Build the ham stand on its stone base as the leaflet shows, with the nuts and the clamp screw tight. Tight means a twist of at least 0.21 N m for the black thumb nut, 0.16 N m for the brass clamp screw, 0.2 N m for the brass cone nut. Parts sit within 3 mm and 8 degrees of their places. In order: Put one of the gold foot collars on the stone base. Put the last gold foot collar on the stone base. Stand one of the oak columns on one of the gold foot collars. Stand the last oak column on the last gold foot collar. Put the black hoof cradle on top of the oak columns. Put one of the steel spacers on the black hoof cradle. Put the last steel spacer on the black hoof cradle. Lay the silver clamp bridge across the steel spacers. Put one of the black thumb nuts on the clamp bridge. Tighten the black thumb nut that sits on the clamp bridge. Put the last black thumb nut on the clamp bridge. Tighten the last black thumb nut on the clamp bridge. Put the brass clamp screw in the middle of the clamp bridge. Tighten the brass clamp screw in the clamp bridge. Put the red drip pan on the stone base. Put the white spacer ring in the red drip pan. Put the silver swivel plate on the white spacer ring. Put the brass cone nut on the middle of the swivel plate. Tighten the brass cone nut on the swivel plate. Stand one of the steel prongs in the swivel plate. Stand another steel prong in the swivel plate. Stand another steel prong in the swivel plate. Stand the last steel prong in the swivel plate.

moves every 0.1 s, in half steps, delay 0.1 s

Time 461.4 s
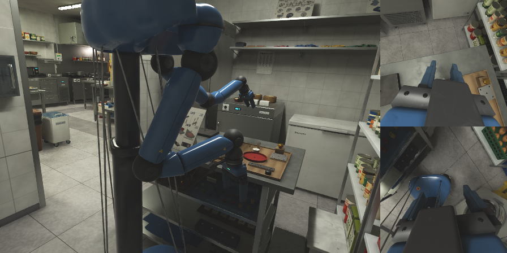C515 R547619442514599505543499410094e466577411 L616564637552577537557501418038e524545572

L535570425500510498500
L527576426500510498500
L521578426500508498500
L515578426500508498500
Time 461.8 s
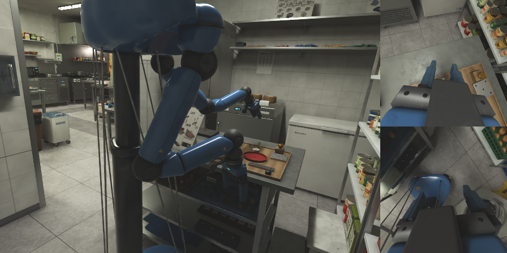C515 R547619442514599505543499410094e466577411 L623580620555576533551500414038e524553562

L509582428502508498500
L503580432502508496500
L499576434500508496500
L499568446500508498500
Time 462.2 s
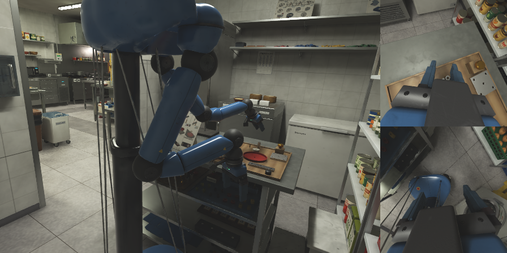C515 R547619442514599505543499410094e466577411 L625598605559575531546500411038e519562553

L497558460
L496544478
L498530492500502500500
L500514498
